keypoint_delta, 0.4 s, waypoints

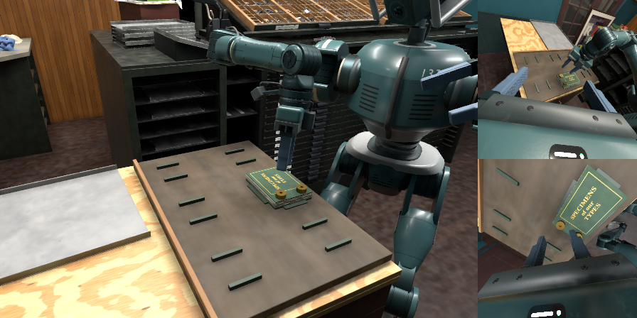R 103 337 632, -10 98 -20, 32 22 92, 46. L 320 154 508, -89 42 15, 10 -13 99, 110. Base. Camera 490, 1 47 89, 100 -2 0

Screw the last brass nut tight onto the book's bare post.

R514468540499459442464491437 L500500500 B500500500
